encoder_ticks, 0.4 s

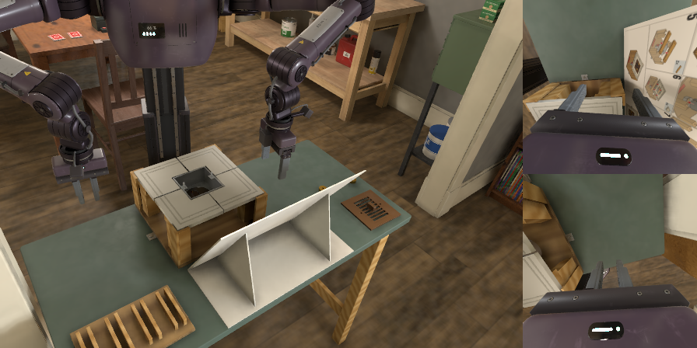R joints 80 57 -98 115 -76 -12 137, 394 -229 162, 0 0 -100, 15 -99 -1, 23. L joints 107 57 -125 120 -68 -2 71, 390 245 195, 0 0 -100, 98 19 0, 86. Torso joints 849. Base. Camera 1190 -80 846, -73 27 -62, 28 96 8
2954,2702,928,3354,1179,1911,3611,23,3262,2694,628,3415,1280,2021,2854,86,849,0,0,2048

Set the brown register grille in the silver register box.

2955,2701,928,3353,1178,1912,3611,23,3212,2847,609,3273,1307,2009,2943,86,849,0,0,2048
